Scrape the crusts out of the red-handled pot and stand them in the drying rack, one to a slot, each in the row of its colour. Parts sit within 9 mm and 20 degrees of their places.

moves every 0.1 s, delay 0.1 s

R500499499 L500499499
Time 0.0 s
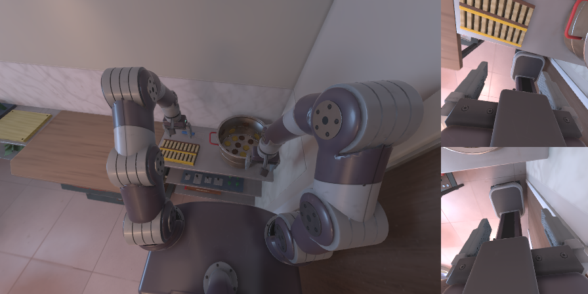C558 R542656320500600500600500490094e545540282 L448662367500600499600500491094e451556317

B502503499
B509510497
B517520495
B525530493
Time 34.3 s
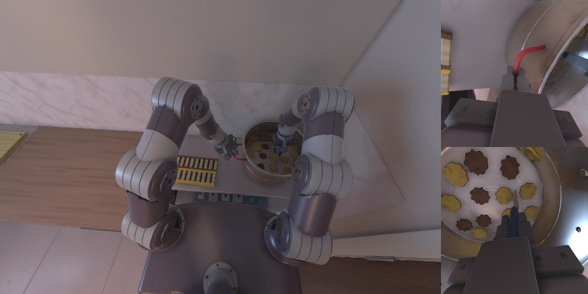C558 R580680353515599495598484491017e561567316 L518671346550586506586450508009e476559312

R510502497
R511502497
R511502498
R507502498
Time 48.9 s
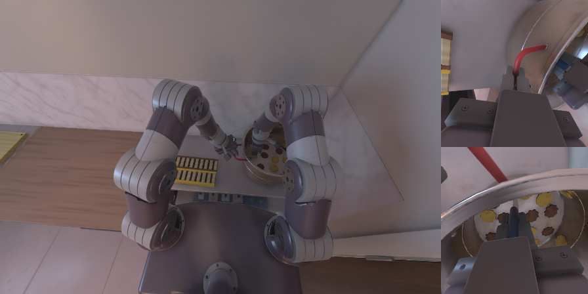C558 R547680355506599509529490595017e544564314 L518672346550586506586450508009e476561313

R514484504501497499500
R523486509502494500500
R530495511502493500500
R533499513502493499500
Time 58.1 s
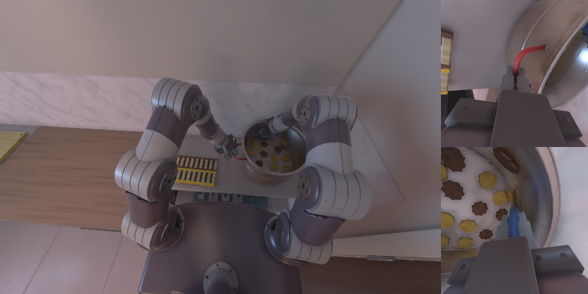C558 R557670376483591538457458580017e558566308 L518671346549587507586450510009e476560312

R500503499
R501502498
R503502494
R504501491
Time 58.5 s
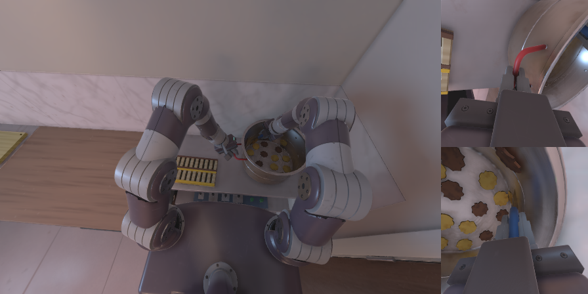C558 R558672375483591539457458580017e558567307 L518671346550587507586450510009e476560312

R504493492500502500500
R504485494499506500500
R507478496498513500500
R511472498498519499500
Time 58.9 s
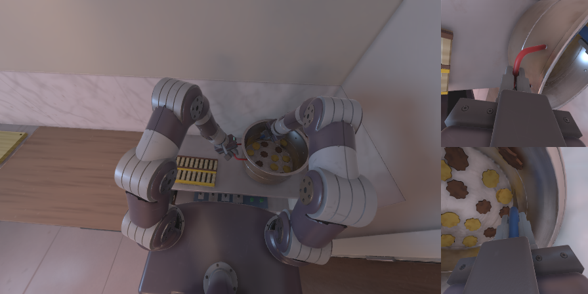C558 R561667373486591539465458584017e558563304 L518671346550587507586450510009e476560312

R516465501499522499500
R519461503500524500500
R520463503500524500500
R518468504501522499500
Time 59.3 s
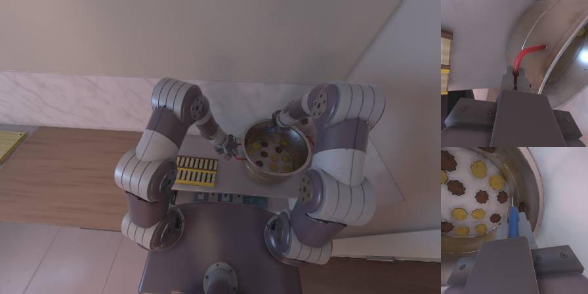C558 R568651374501591541496459591017e557552299 L518671346550587506586450510009e476560312

R512479505501517499500
R506489505501511499500
R503496507501505500500
R501498508
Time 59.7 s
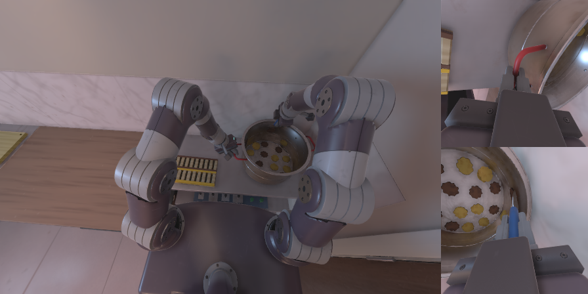C558 R572646377509591542511458590017e556550299 L518671346550587506586450510009e476560312

R500499505500500500500
hold
hold
hold
R500499501
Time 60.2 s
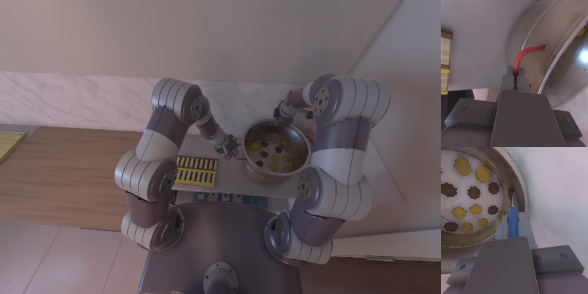C558 R572646378509591540512459591017e556551300 L518671346550587506586450510009e476560312

R500501501
R499503502
R499505502
R499505502
R500504501
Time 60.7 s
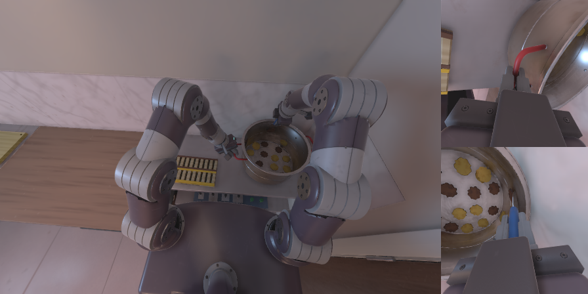C558 R572648378509591540511460591017e556552302 L518671346550587507586450510009e476560312

R500504501
R500505501
R499503501
hold
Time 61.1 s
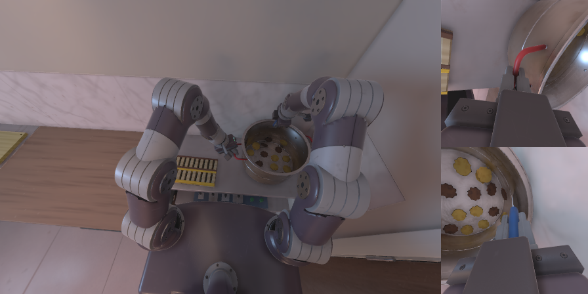C558 R572651378508591540512459591017e557553303 L518671346550587507586450510009e476560312

hold
R500504496502503500500
R502512491502506500500
R504526489501508500500
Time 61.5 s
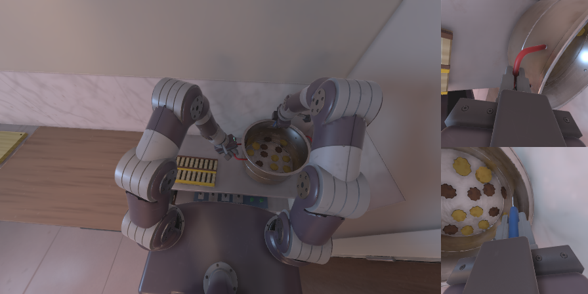C558 R572652377510591541514458590017e557553302 L518671346550587506586450510009e476560312

R505535490500509500500
R505531494500508500500
R505521500500507499500
R504510505
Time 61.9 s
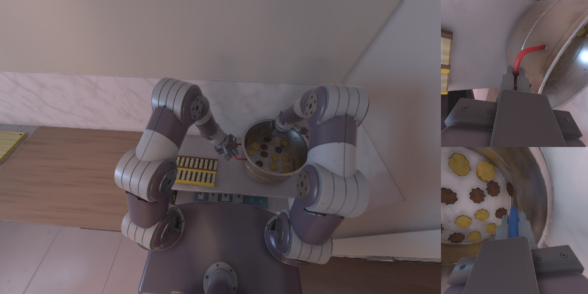C558 R574666374514591540525458587017e557561307 L518671346550587506586450510009e476560312

R503502507
R501499504
R500498501
hold
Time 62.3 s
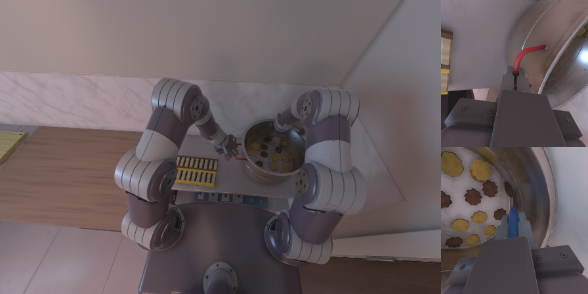C558 R576668377516591538526459587017e557563309 L518671346550587506586450510009e476560312

hold
R501503501501499500500
R502508501501497500500
R502507501
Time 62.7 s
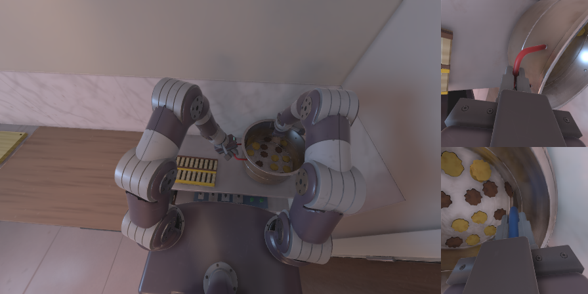C558 R576669377515591538526459587017e558564310 L518671346550587506586450510009e476560312

R501504500
R501502500
R500503498
R499504495
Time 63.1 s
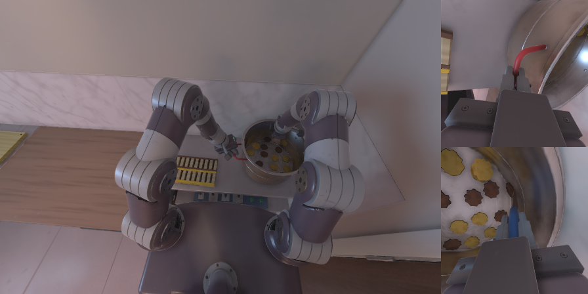C558 R576671377515591539524458588017e558565310 L518671347550587506586450510009e476560313

R498503491500500500500
R499499490499504500500
R502492492499509500500
R507485489499516500500
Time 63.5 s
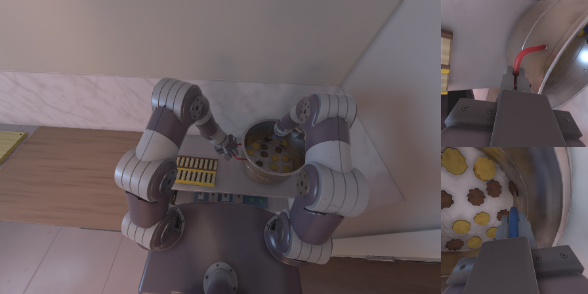C558 R576671374516591539528458586017e557565307 L518671346550587506586450510009e476560312

R512481485499522500500
R516481486499525500500
R517484489500524500500
R513490494501519499500
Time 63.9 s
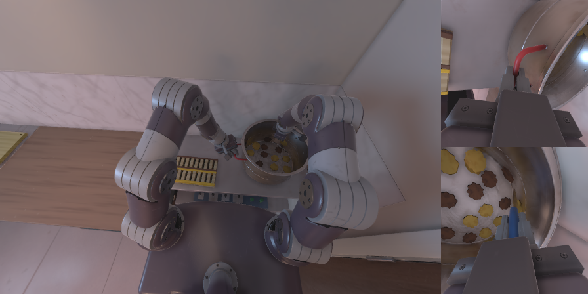C558 R582664369527591531554459573017e556562302 L518671346550587506586450510009e476560312

R509495499500513499500
R507497504500506499500
R507498505
R504499503
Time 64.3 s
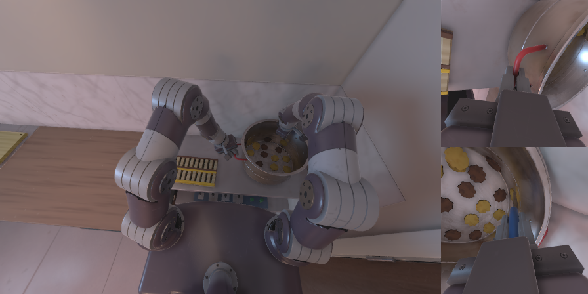C558 R586662369533591527565458563017e557563303 L518671346550587506586450510009e476560312

hold
hold
R501499500501500499500
R502500501501502499500
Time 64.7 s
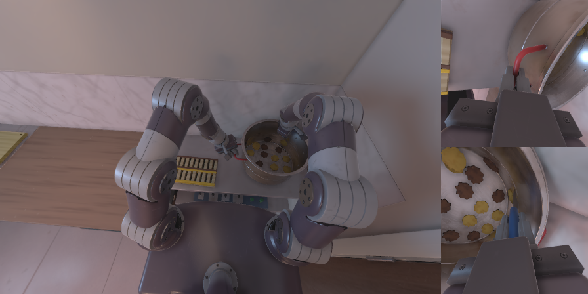C558 R586662370532591526565459564017e557563304 L518671346550587506586450510009e476560312

R503502501501503499500
R503503501501502499500
R503503502
R502504502
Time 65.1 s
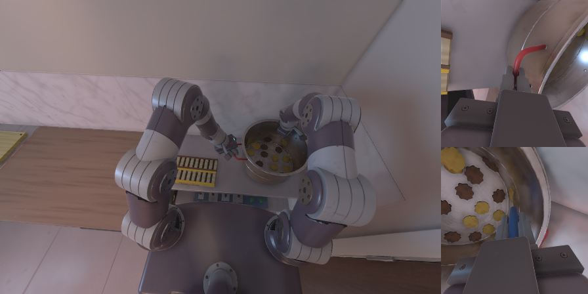C558 R587664370532591524567460562017e558565305 L519671346550586506586450510009e476560312

R502504502
R502504501
R502504501
R501503501
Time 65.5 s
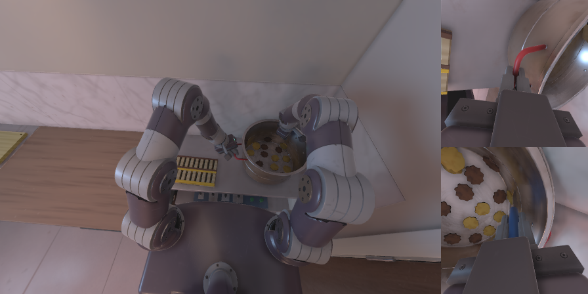C558 R587667370532591525568460562017e558566306 L519671346550586506586450510009e476560312

hold
hold
hold
R501503501
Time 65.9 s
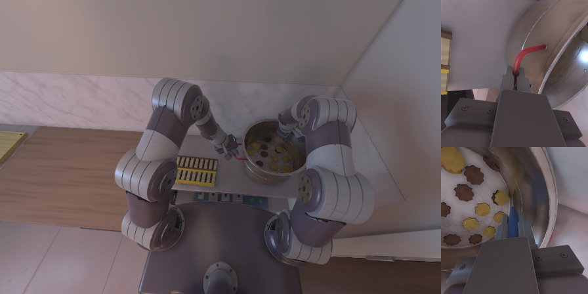C558 R587667370532591525567459562017e558567306 L519671346550586506586450510009e476560312

R500508500
R500507499
R500504499
R499503499
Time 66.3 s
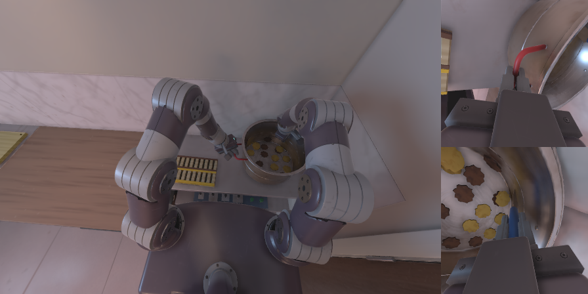C558 R587671370533591525567459561017e557569307 L518671346550587506586450510009e476560312

R498503498
R495501496
R493500493
R493497494500497500500
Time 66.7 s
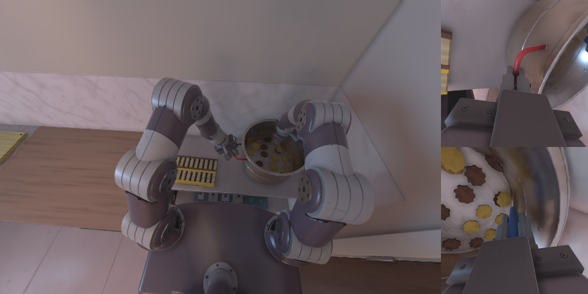C558 R585672368534591526567458561017e556569306 L518671346550587506586450510009e476560312

R493494497499492501500
R491492500498486501500
R487492503499481501500
R482492506500476501500
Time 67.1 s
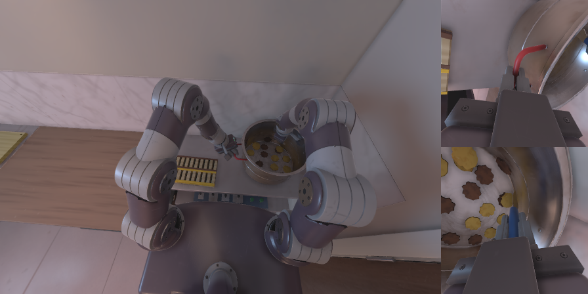C558 R581670369527591530554459574017e556565305 L518671346550587506586450510009e476560312

R479492508500474500500
R480494510501475500500
R484496510501478500500
R490497508501483500500
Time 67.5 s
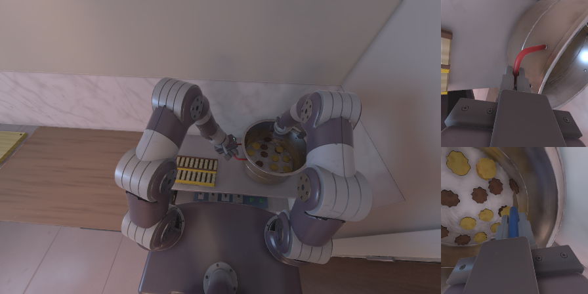C558 R573667373514591538524459588017e557561307 L518671346550587506586450510009e476560312

R495498506502489500500
R499499507501494500500
R501499508
R500499505
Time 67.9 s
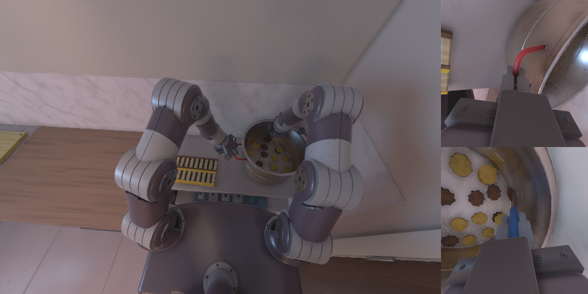C558 R573667377510591540514458590017e558561310 L518671346550587506586450510009e476560312

hold
hold
R500498500
hold
R500499500
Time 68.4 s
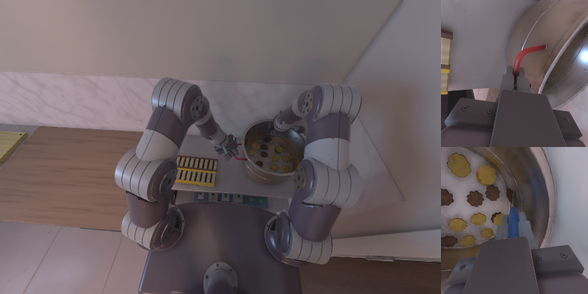C558 R573667377510591540514459590017e558561310 L518671346550587506586450510009e476560312

R500504501
R501508501
R501508501
R501504500
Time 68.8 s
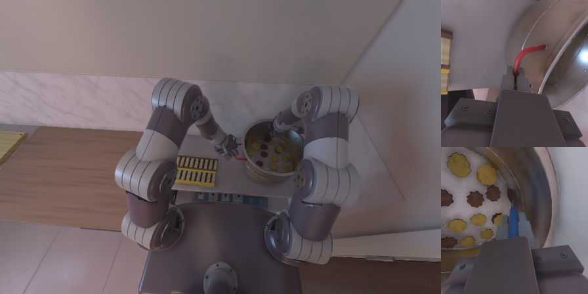C558 R573670377510591540514459590017e558563312 L518671346550587506586450510009e476560312

R500503499
R500503498
R499503494
R499503491500501500500
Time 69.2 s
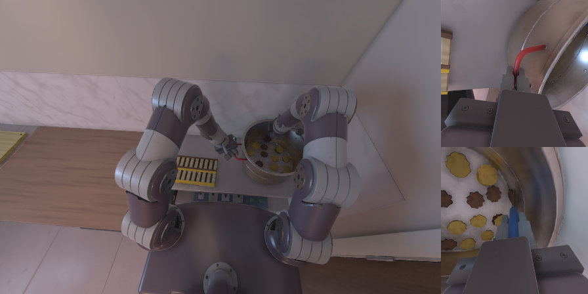C558 R573671377510591541514458590017e558564312 L518671346550586506586450510009e476560313

R498498490500504502500
R497491493501509505500
R496489493500515509500
R496489495500521513500
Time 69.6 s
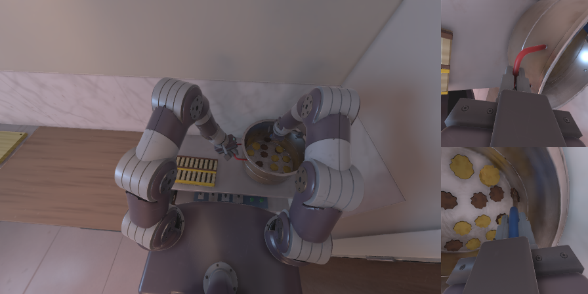C558 R572670374509591541525458587017e558561309 L518671346550587506586450510009e476560312

R496491495500524515500
R496492496500526515500
R495491495499527516500e502493499 Le500501500
R494490495499527516500
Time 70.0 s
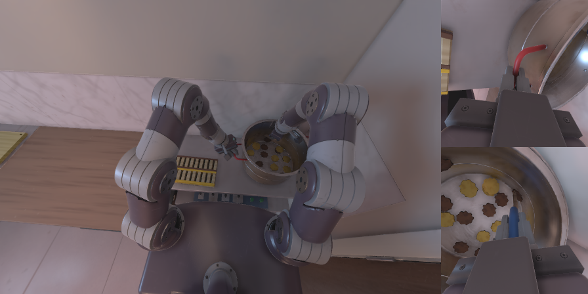C558 R571666372504592539563468570017e559558308 L518671346550587506586450510009e476560312

R493490495499527515500
R493490494498527514500
R493490494497527514500
R493490495497528515500
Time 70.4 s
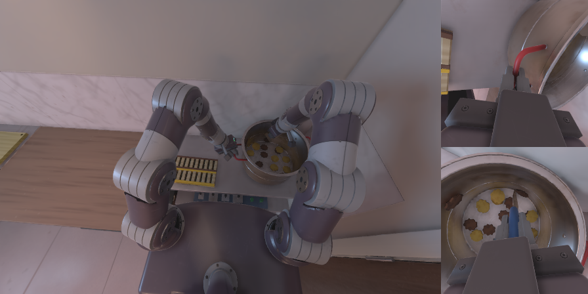C558 R568663370498593536592487538017e559555306 L518672346550587506586450510009e476561312

R493491495497528514500
R493491494497527514500
R492492494497527514500
R492491495496528514500
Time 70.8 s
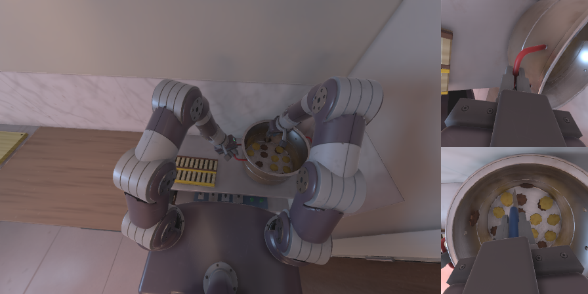C558 R565659368493594534600509497017e558553303 L518672346550587506586450510009e476561312

R493492496495528513500
R493492496495528513500
R493492496495528513500
R493492496495528513500
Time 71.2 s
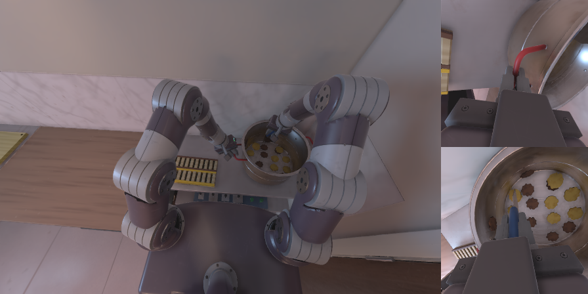C558 R562656367488594532585526455017e558551302 L518672346550587506586450510009e476561312

R493493496495528512500
R493493496494528512500
R493493496494528512500
R494493497494528512500
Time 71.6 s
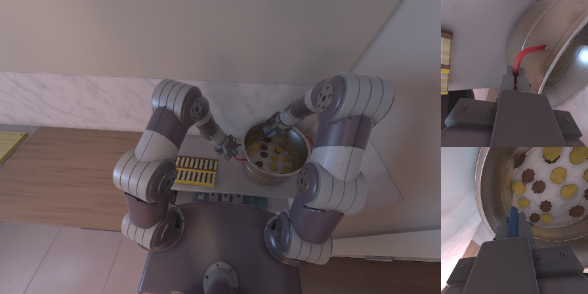C558 R559654366484594530553534422017e558549301 L518672346550587506586450509009e476561312

R494494497493528512500
R494494497493528512500
R494494497493528511500
R495494497492528511500
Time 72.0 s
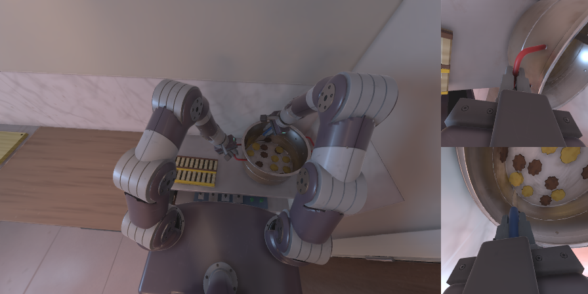C558 R556651365479594528510531405017e558548300 L518672346550587506586450509009e476561312

R495495498492528511500
R495496498492528511500
R495495498491528511500
R495495498491528510500
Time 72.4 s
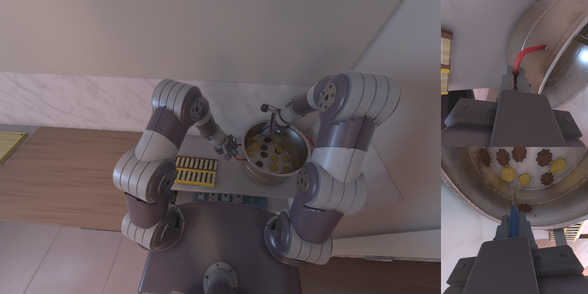C558 R554649364475593526460514410017e558548300 L518672346550587506586450509009e476561312

R495496498491528510500
R495496498491528510500
R496496498490528510500
R496497498490528510500
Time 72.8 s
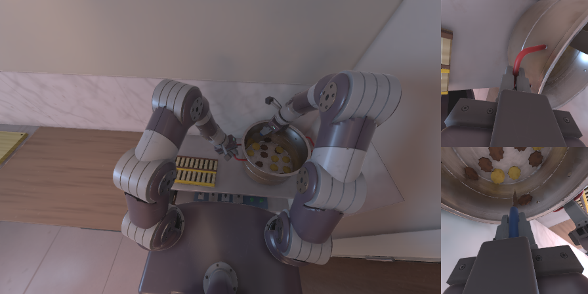C558 R552648364471593524425494434017e558548299 L518672346550587506586450509009e476561312

R497497499490528510500
R497497499490527509500
R497497499490527509500
R497497499489528509500
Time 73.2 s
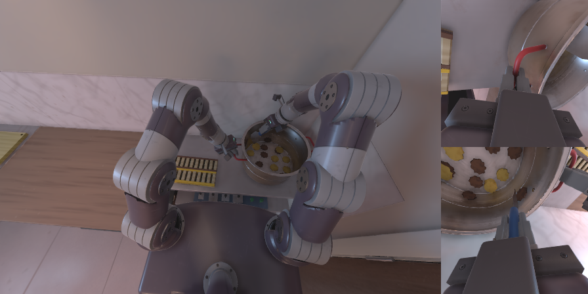C558 R551647364468592523409477467017e558548300 L518672346550587506586450509009e476561312

R497497499489528509500
R498498499489527509500
R498499499489526508500
R497498499489524507500
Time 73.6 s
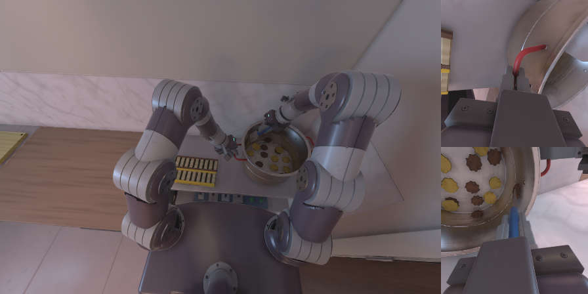C558 R550647364465591522408462511017e558549301 L518672346550586506586450509009e476561312

R497498499492518506500
R497499499495512504500
R494499501497507502500
R491498502
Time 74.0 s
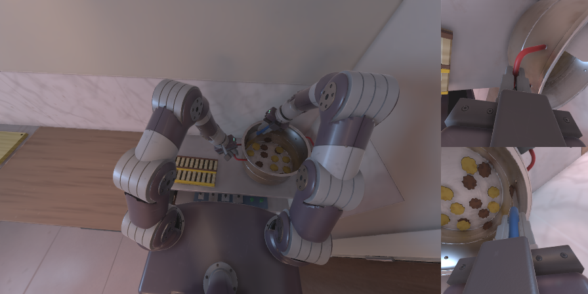C558 R549647364463591521417458537017e558549301 L518672346550587506586450509009e476561312

R493498501
hold
R498499500
hold
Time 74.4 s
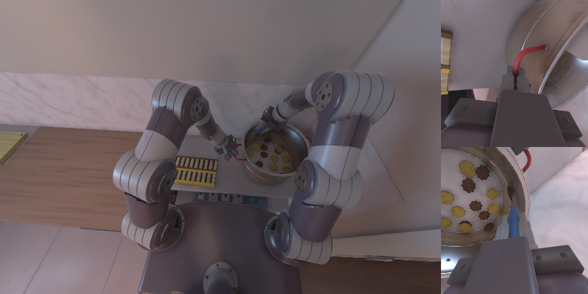C558 R547647365465591520417459539017e557549301 L518672346550587506586450510009e476561312

hold
R497501499502501501500
R496502498502502501500
R497503498501502501500
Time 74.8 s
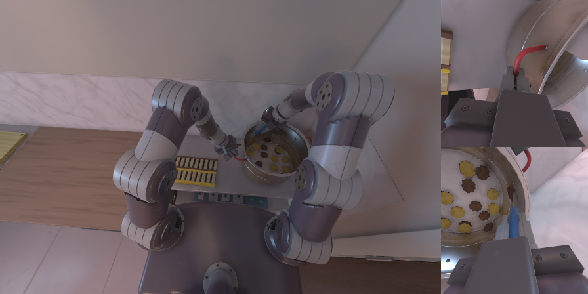C558 R547647365465591521418459540017e557549301 L518672346550587506586450510009e476561312

R497504499
R497505500
R498505500
R498505499
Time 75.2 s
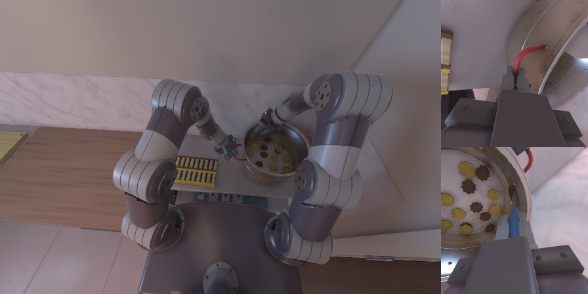C558 R547650365466591521418460541017e557550302 L518672346550587506586450510009e476561312

R498505499
R497504499
hold
hold
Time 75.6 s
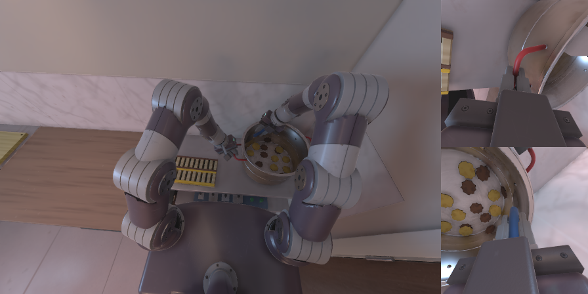C558 R547652364466591521418460541017e557550303 L518672346550587506586450509009e476561312

hold
R499499499503496501500
R501499499505490499500
R502498499507483496500
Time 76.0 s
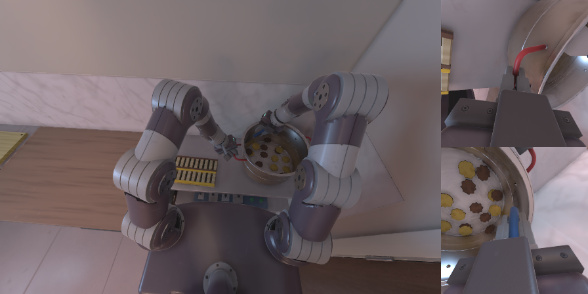C558 R547652364465591522416459536017e557550303 L518672346550587506586450509009e476561312

R502498499510478494500
R503499499511475492500
R503499500512473491500
R502500499512472491500
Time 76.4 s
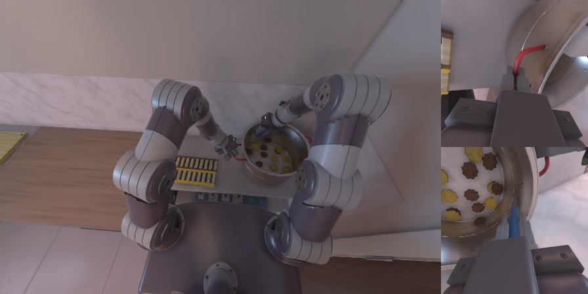C558 R548652364467592523406466501017e557550302 L518672346550587506586450509009e476561312

R502500499511472491500
R502500499510472490500
R502500499510472490500
R503501499510472490500
